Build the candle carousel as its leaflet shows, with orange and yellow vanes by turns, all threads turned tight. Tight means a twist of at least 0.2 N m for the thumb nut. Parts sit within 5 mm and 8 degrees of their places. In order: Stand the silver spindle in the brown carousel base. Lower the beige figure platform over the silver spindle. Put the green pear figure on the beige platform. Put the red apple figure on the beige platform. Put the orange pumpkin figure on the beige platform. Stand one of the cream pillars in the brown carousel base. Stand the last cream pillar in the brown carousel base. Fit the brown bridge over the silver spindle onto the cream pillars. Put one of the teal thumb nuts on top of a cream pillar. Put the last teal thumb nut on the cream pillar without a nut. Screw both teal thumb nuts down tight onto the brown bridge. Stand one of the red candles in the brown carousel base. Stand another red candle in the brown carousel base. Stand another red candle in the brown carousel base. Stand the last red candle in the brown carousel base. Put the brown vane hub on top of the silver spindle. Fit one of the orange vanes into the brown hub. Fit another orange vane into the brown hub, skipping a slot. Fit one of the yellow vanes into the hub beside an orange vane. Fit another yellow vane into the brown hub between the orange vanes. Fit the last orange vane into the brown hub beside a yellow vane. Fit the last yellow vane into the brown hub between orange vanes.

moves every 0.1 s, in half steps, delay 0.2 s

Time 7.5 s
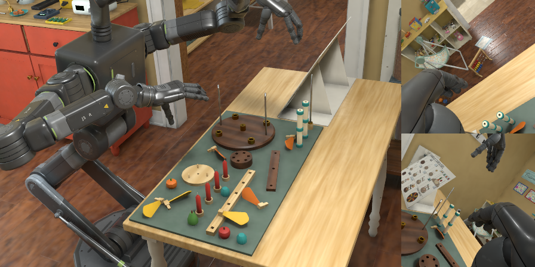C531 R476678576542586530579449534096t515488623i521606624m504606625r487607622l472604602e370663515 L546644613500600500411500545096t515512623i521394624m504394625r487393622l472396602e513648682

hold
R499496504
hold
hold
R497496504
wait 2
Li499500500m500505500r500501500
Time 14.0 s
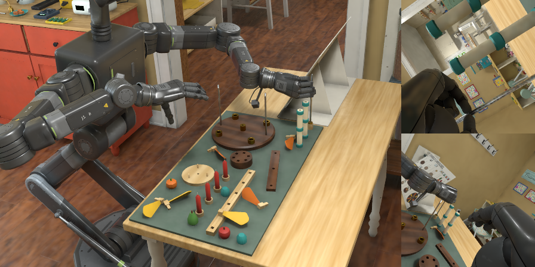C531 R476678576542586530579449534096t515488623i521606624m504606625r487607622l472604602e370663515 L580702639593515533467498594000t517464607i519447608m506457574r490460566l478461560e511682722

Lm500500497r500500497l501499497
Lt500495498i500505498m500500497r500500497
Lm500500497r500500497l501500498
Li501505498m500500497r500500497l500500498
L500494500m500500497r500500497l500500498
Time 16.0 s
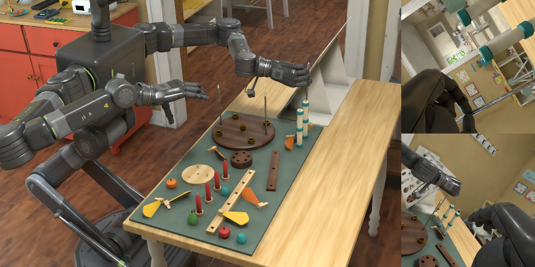C531 R476678576542586530579449534096t515488623i521606624m504606625r487607622l472604602e370663515 L574691639591518537463498593000t517463606i519448608m507456563r490458556l478458551e512677721

L425484496495470507500e515496442
L428486494495466507500e516496428
L434486496495466505500e514498427
L452490497497476504500
L472492499500484502500
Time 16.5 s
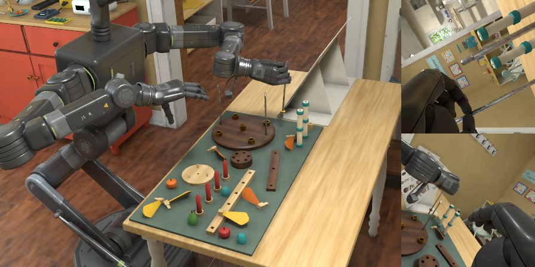C531 R476678576542586530579449534096t515488623i521606624m504606625r487607622l472604602e370663515 L555688638578525557441500581000t517463606i519448608m507456563r490458556l478458551e515676707

L484496501500490500500
L485496501500492500500
L485496501500492500500
L483496495500494500500e502486478
L475500473500502502500e504420466
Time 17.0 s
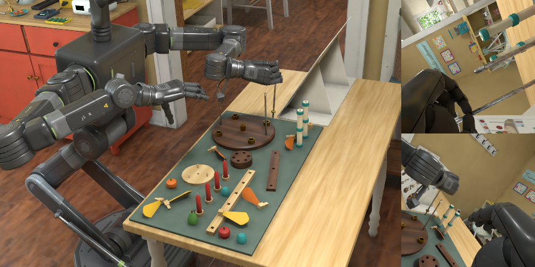C531 R476678576542586530579449534096t515488623i521606624m504606625r487607622l472604602e370663515 L549687638572526565433500574000t517463606i519448608m507456563r490458556l478458551e516677700

L474500475500502502500e499350461
L485494513500486500500e481322462
L474490530502470498500e470358443
L450488515502464498500e454380410
L431496499505466497500e438394386
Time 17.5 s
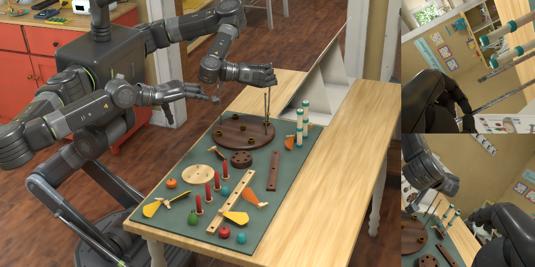C531 R476678576542586530579449534096t515488623i521606624m504606625r487607622l472604602e370663515 L545686637567525569428499570000t517463606i519448608m507456563r490458556l478458551e515651693

L425498496507468495500e426410384
L425500496507472493500e426436394
L431510499505478495500e436464410
L449518501505484497500e455486435
L469522500t501496499i501506496m500499500r499499500e476502457
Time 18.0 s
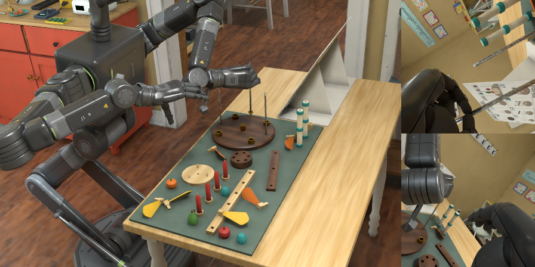C531 R475678576542586530579449534096t515488623i521606624m504606625r487607622l472604602e370663515 L525686638545517587411501546000t517463606i519448608m507456563r490458556l478458551e496623662

L485516501502496500500e490506478
hold
hold
hold
hold
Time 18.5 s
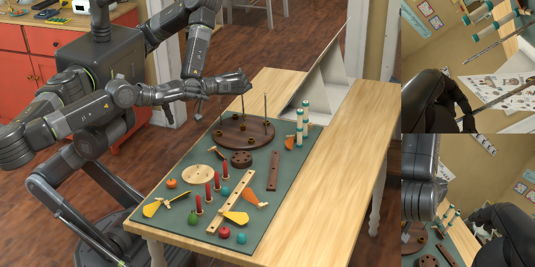C531 R476678576542586530579449534096t515488623i521606624m504606625r487607622l472604602e370663515 L520689637542515590409501542000t518463606i519448608m507455563r490457556l478458551e493624656

hold
L500500502
L500502502
hold
hold
hold
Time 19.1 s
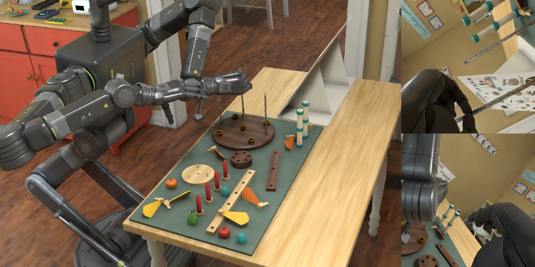C531 R476678576542586530579449534096t515488623i521606624m504606625r487607622l472604602e370663515 L520690637542515590409501542000t518463606i519448608m507455563r489457556l478458551e493624656

L497496504495500505500
L498496502490500508500e512498521
L500496502
hold
hold
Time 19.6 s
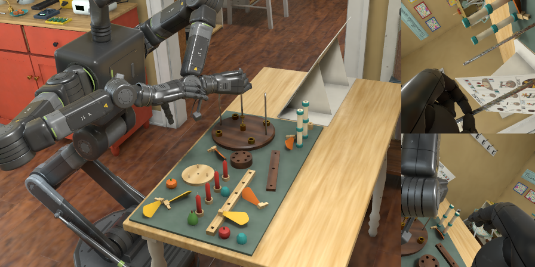C531 R476678576542586530579449534096t515488623i521606624m504606625r487607622l472604602e370663515 L520690637541520589409499542000t518463606i519448608m507455563r489457556l478458551e494624659

hold
L498502500
L498508500
L498512500
L500512502
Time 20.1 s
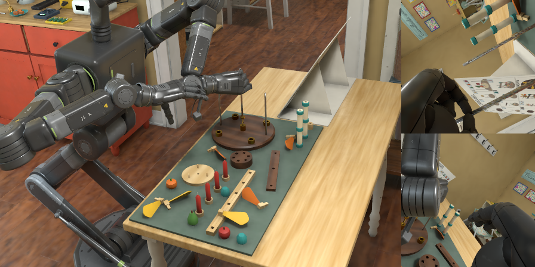C531 R476678576542586530579449534096t515488623i521606624m504606625r487607622l472604602e370663515 L520691637541520589409499542000t518463606i519448608m507455563r489457556l478458551e494625658

hold
hold
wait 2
L498508502
L497518504
L499520504
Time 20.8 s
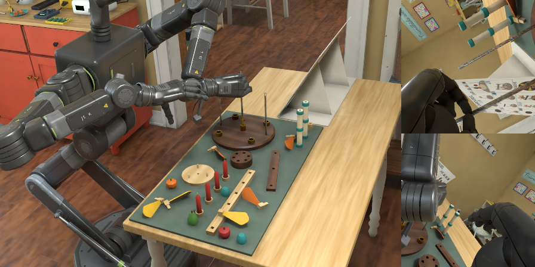C531 R476678576542586530579449534096t515488623i521606624m504606625r487607622l472604602e370663515 L520692637541520589409499542000t518463606i519448608m507455563r489457556l478458551e495626657

L499518504
L500510502
hold
hold
hold
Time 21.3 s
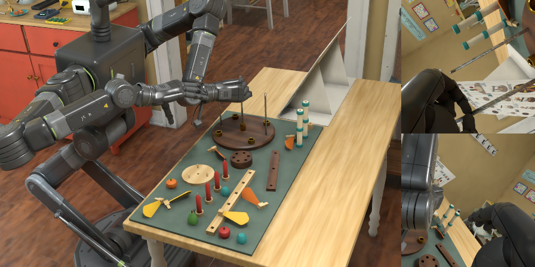C531 R476678576542586530579449534096t515488623i521606624m504606625r487607622l472604602e370663515 L520697637541520589409499542000t518463606i519448608m507455563r489457556l478458551e496629655

L499500504t500498500i501503498
Lt501500500i500501500
Lt500501500i500499500
Lt500502500i499498500
Lt500503500i500497500
Lt500504500i499494500m500501502r500501501l500501501
Lt500505500i499492500m500499504r500500503
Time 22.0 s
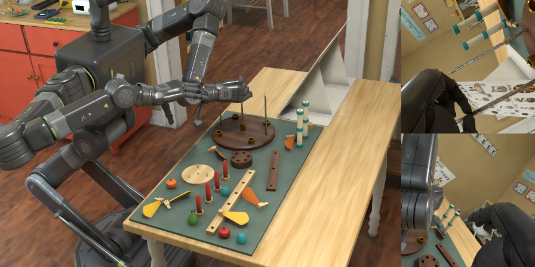C531 R476678576542586530579449534096t515488623i521606624m504606625r487607622l472604602e370663515 L520697637541520589409499542000t517464606i519446608m507455563r489457556l478458551e496629655

L498498500t500502500m500502507r500501504l501502505
L491494484m500502508l501501503
L482490468m500501506r501503504l501501505
L479488461m500500504r500502504e475496469
L480490464r500501505l500500504e473496468
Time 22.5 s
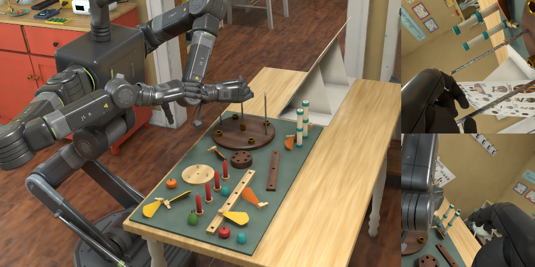C531 R476678576542586530579449534096t515488623i521606624m504606625r487607622l472604602e370663515 L519696634541520589409499542006t517468606i518438608m507457571r490458560l478460555e495630653

L488492479r500500502l500500502
Lr500500502
hold
hold
hold
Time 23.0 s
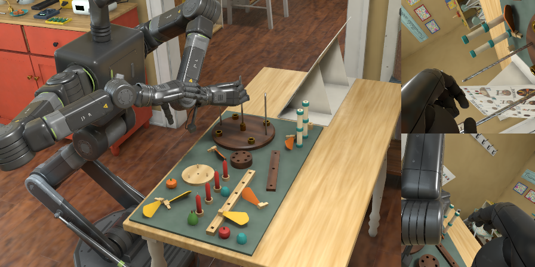C531 R476678576542586530579449534096t515488623i521606624m504606625r487607622l472604602e370663515 L516695628541520589409499542006t517468606i518437608m507457574r490460566l478461559e491629649

hold
hold
Lt501504505i499495506
Lt500516515i497481515
Lt501531517i497466515
Lt498535511i499468508
